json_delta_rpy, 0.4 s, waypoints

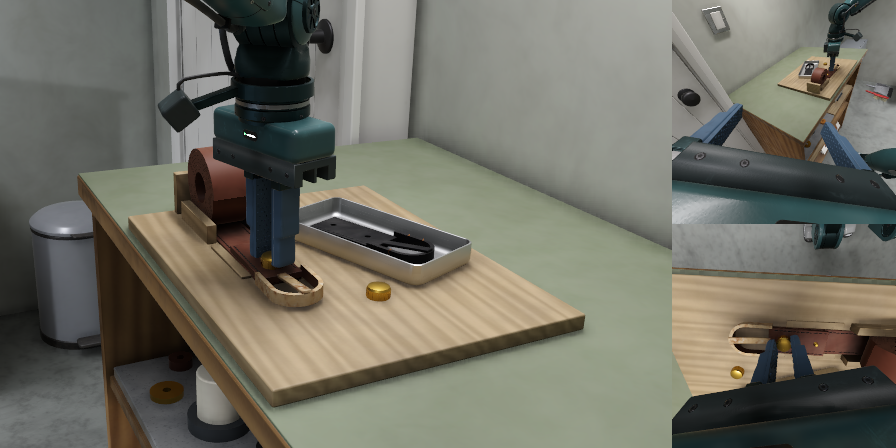R 382 -363 43, 0 -1 -100, -9 100 -1, 20. L 352 161 217, 49 -80 -33, -85 -36 -38, 110. Base. Camera -15 -941 329, 59 73 -35, 78 -62 4

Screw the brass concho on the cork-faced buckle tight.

{"right": {"position": {"x": -0.7, "y": 0.9, "z": -0.1}, "rotation": {"roll": 0.2, "pitch": -0.2, "yaw": -51.8}, "grip": 0.09}, "left": {"position": {"x": -0.1, "y": 0.2, "z": 0.0}}}
